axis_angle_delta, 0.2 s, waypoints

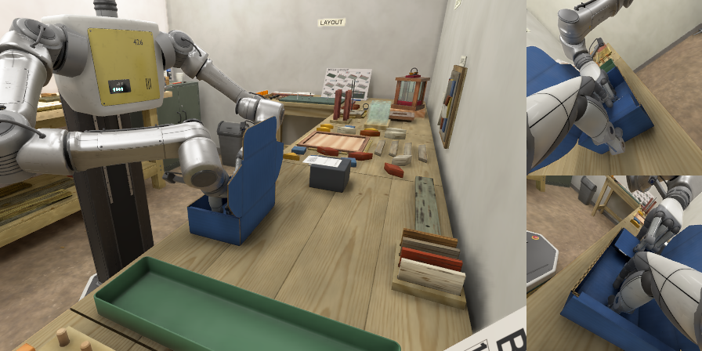R 594 -103 6, -1 5 -100, -21 98 5, 7, tips 17 34 122, 18 67 123, 7 47 80, -11 44 72. L 563 19 55, 4 -19 -98, -20 96 -20, 29, tips 15 -20 122, 16 -83 124, 7 -47 81, -11 -44 71. Base. Camera 1046 -610 407, -52 77 -37, 83 56 0

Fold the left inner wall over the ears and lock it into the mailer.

right position: -0.3 0.1 -1.5; rotation: 0.50 0.86 0.06 0.4; gripper: 1.1; thumb: 0.0 0.0 0.3; index: -0.2 0.6 0.4; middle: 0.0 0.0 0.0; ring: 0.0 0.0 -0.1
left position: 0.1 0.1 -0.3; rotation: 0.98 0.21 0.00 6.5; gripper: 2.9; thumb: 0.0 -0.1 0.0; index: 0.0 0.1 0.1; middle: 0.0 0.0 0.0; ring: 0.0 0.0 -0.1
base: 0.0 0.0 0.0
